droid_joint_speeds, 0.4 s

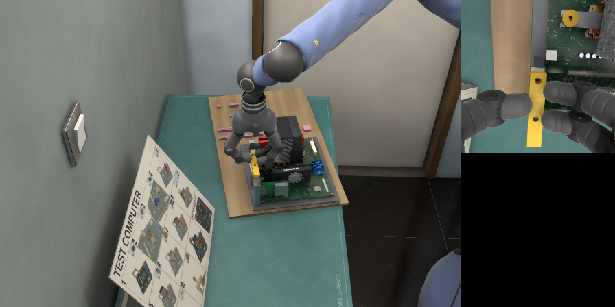R joints 128 -6 -132 66 -63 52 -32, 891 124 932, -1 0 -100, -98 -20 1, 9, tips 0 -17 159, 15 14 160, -15 14 160. Torso joints 422. Base. Camera 829 1218 1939, 8 -74 -67, -100 -9 -3

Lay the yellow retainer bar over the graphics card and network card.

[0.00, 0.01, 0.02, 0.03, 0.01, -0.04, 0.02, 1.00, 0.000, 0.000, 0.000, 0.000, 0.000, 0.000, 0.000, 0.000, 0.000, 0.000, 0.000, 0.000, 0.000]
